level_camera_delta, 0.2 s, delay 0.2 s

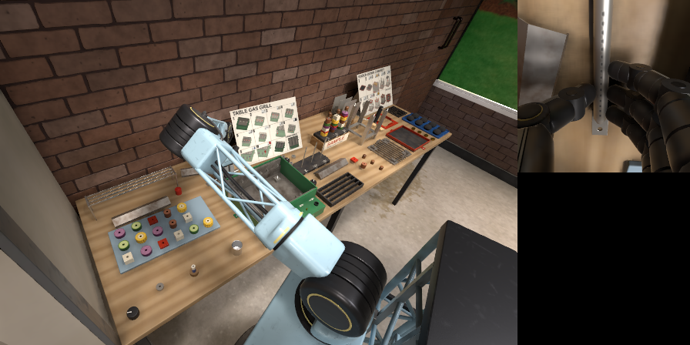R -108 923 951, 0 100 0, 60 0 -80, 11, tips 0 -21 175, 30 13 178, 0 13 178, -30 14 177. Base. Camera 947, 6 68 73, 100 -9 0

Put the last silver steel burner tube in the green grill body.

R500493500500500500489t500522490i500488495m500489495r500490496 B500500500
